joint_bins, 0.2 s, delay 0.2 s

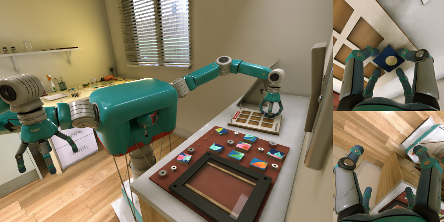R joints 145 119 -100 132 122 -110 -45, 272 -411 174, 0 0 -100, 0 100 0, 120, tips 0 -67 123, 66 0 123, 0 66 123, -66 0 123. L joints 115 97 -120 73 -66 79 99, 451 629 40, 0 0 -100, -31 95 0, 52, tips 0 33 123, 33 0 123, 0 -32 123, -32 0 123. Torso joints 225. Base. Camera 825 -363 472, -75 53 -38, 60 80 -8

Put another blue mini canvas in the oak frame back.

128 128 128 128 128 128 128 243 128 128 128 128 128 128 128 128 128 128 128 128 133 118 135 135 128 134 141 114 128 128 128 128 128 128 128 128 128 128 128 128 128 128 128 128
